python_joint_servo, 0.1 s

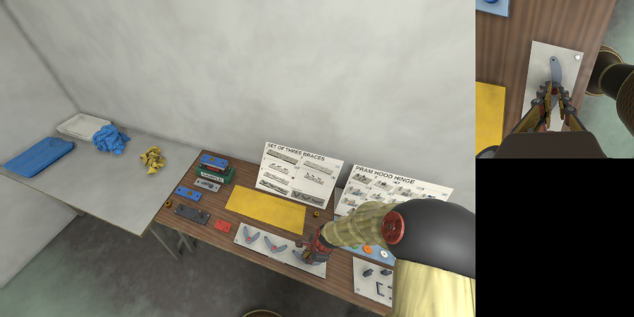R joints -19 10 48 106 -2 16 78, 418 129 54, 0 -1 -100, -85 -53 0, 11. Torso joints 284. Base. Camera 38 242 975, 54 41 -73, 61 -79 0
arm.servo_j([-0.325, 0.179, 0.834, 1.849, -0.027, 0.277, 1.367])
arm.gripper.move(0.011)
torso.move(0.284)
base.move(0.000, 0.000, 0.000)

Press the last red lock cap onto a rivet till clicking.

arm.servo_j([-0.325, 0.169, 0.833, 1.857, -0.028, 0.278, 1.368])
arm.gripper.move(0.000)
